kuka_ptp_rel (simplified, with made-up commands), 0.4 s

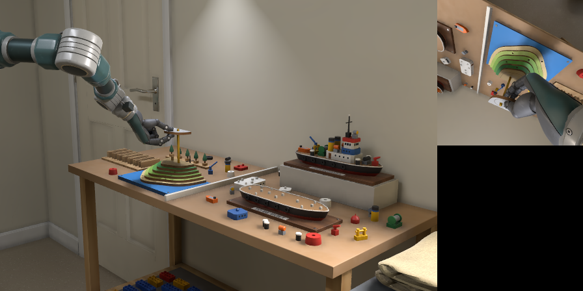R joints 95 77 -122 114 25 -55 -86, 550 -419 962, 90 -42 -10, -9 4 -99, 1, tips 15 39 123, 24 55 125, 6 55 125, -10 43 56, -22 42 51. Torso joints 730. Base. Camera -659 -1551 1279, 77 60 -21, 61 -79 0

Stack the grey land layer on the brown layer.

PTP_REL {A1 3.79, A2 -1.76, A3 0.97, A4 -5.40, A5 23.32, A6 0.00, A7 -15.64}
GRIP(0.0)
SET_thumb({thumb_x -4.2, thumb_y -22.5, thumb_z 16.6})
SET_index({index_x 2.9, index_y 12.3, index_z 8.0})
SET_middle({middle_x 0.6, middle_y 12.0, middle_z 8.6})
SET_little({little_x -0.4, little_y 1.0, little_z -1.0})
